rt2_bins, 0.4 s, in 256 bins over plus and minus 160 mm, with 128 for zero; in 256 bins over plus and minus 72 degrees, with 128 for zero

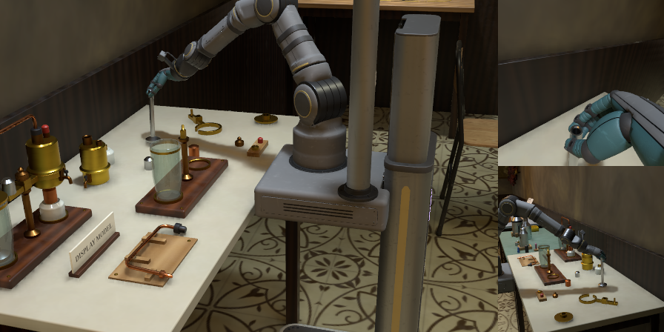R 614 -223 151, 59 32 -74, 48 -88 0, 7, tips 13 28 104, 19 47 105, 5 50 105. Base. Camera -230 1491 733, 28 -87 -40, -96 -29 -3

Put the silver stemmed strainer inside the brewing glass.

0 118 135 153 128 129 146 255 128 128 128 128 128 128 128 127 127 128 128 128
